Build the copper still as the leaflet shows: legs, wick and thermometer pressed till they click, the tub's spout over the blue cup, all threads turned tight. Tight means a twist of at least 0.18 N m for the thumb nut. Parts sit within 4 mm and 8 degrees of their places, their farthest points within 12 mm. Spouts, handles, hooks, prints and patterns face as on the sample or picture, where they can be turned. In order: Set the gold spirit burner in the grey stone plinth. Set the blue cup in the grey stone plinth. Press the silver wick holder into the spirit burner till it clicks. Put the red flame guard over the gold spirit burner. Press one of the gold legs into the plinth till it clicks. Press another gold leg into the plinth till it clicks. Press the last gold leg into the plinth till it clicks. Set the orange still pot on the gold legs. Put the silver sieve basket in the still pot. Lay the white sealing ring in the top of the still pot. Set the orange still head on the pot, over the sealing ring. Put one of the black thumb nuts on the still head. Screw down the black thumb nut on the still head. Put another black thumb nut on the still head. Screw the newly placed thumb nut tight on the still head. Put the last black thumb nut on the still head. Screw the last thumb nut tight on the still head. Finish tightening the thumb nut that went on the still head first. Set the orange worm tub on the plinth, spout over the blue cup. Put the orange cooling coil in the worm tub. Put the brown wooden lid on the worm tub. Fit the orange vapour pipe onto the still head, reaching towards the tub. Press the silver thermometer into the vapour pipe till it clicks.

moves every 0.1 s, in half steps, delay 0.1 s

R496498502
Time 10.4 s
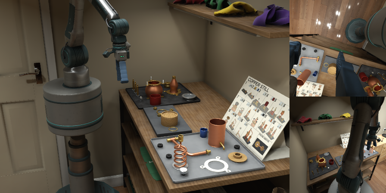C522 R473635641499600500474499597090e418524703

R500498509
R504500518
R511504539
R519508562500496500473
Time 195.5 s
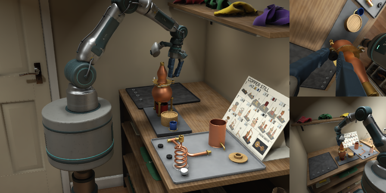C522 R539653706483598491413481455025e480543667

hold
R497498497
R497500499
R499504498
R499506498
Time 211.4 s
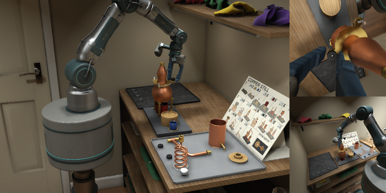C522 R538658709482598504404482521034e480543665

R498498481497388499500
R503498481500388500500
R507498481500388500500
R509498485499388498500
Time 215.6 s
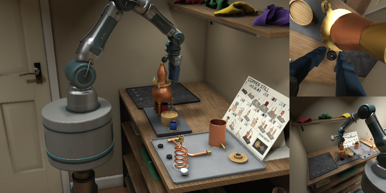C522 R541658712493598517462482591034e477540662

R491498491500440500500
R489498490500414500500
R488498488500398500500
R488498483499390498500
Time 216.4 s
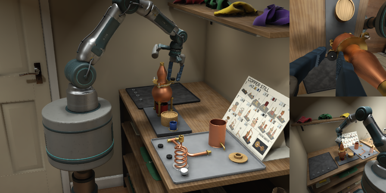C522 R538658707482598496403482481034e481544667

R505498482499388498500
R508496483499388498500
R509496485499388498500
R513496490499388498500
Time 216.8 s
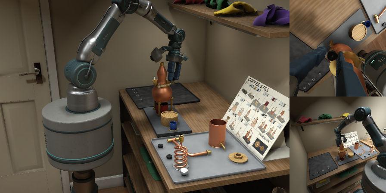C522 R540658704491598484447482417034e479544669

R515498493499390498500
R513498494499404498500
R509498496499424498483
R504496500499458498500
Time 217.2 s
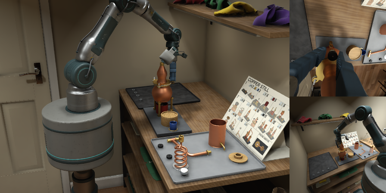C522 R543658704503598482512482402034e476542669

R500496504500486500500
R499498503500498500500
R498498501500504500500
R496498500500528500500
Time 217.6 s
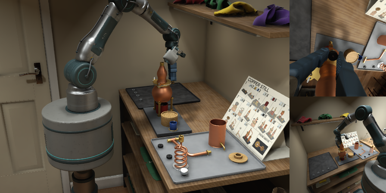C522 R543658704504598482518481403026e476542669

R491498500500558500500
R487498501502586499500
R486498502503604501500
R486498504503612501500
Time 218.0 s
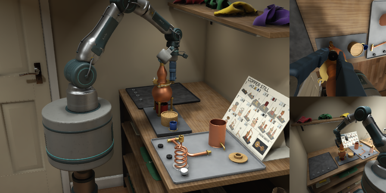C522 R542658704496598481475481405026e478543670

R487498506501614502500
R489498509501616502500
R492496510501616502500
R494496511503616501500
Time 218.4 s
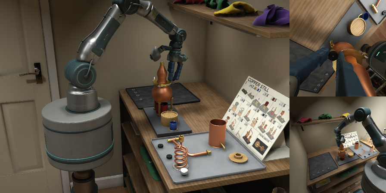C522 R539658706484598490414482453026e481545669

R497496512503614501500
R500496511501614502500
R503496512501612502500
R505496511503612501500
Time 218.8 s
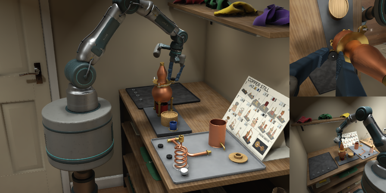C522 R539658709483598504406482531026e481544666

R506496508503610501500
R507496506503596501500
R506496504503576501510
R503496501501544502508
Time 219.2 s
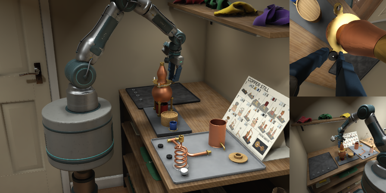C522 R541658711492598516455482588026e478540662

hold
hold
hold
R497496499
R496496502502494499500
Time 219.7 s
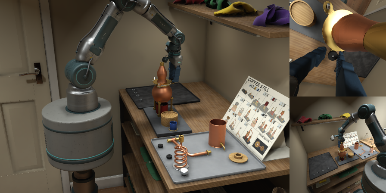C522 R541658712492598516462482591034e478540662

R491498500502472499500
R489498496500444500500
R489498490499416498500
R490498487499398498500
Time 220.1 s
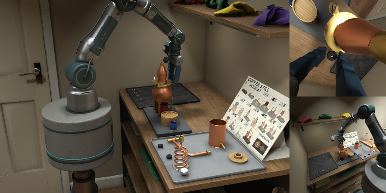C522 R540658711488598514439482577034e479541663

R488498483500390500500
R490498483498388501500
R494498481498388501500
R498498481499388498500
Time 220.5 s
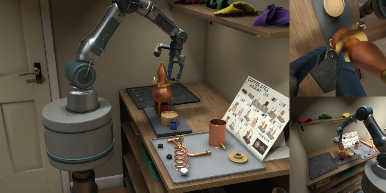C522 R538658709482598503404482521034e481543665

R503498481499388498500
R505496482499388498500
R509498485498388501500
R509498487500388500500
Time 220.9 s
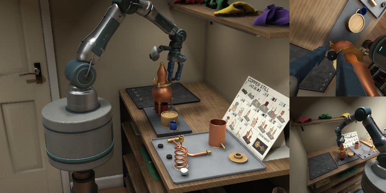C522 R539658705486598488425482437034e480544669

R513498490499388498500
R514496492499390498500
R511496495499404498500
R510498498499426498500
